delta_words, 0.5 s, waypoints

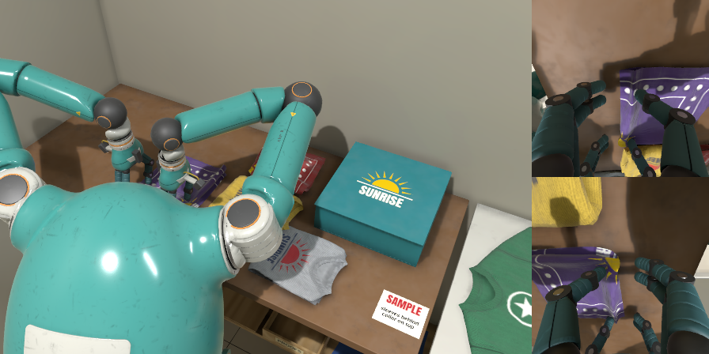R -212 862 841, -2 100 10, -48 8 -88, 40, tips 0 -29 145, 12 28 147, -12 28 147. L -324 863 901, 11 99 1, 48 -7 87, 40, tips 0 29 145, 12 -28 147, -12 -28 146. Base. Camera 897, 0 68 74, 100 0 0

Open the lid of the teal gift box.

R left 9 up 12 near 18 tipnear 5 tipleft 3 open 1t500500500i500500500m500500500 L left 10 up 12 near 17 tipnear 5 tipleft 3 open 1t500500500i500500500m500500500
